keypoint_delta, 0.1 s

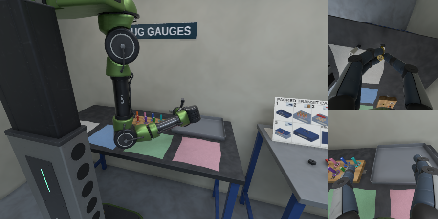R 118 396 925, 19 37 91, 98 0 -20, 126, tips 0 -75 146, 12 74 147, -12 74 147. L -826 449 1176, 0 100 0, 19 0 98, 2, tips 0 8 145, 12 -8 146, -12 -14 146. Base. Camera 577, 0 38 93, 100 -1 0

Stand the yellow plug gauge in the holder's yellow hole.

R500500500i500500500 L532465498500500495500500505t500492496i500505499m500509497 B500500500
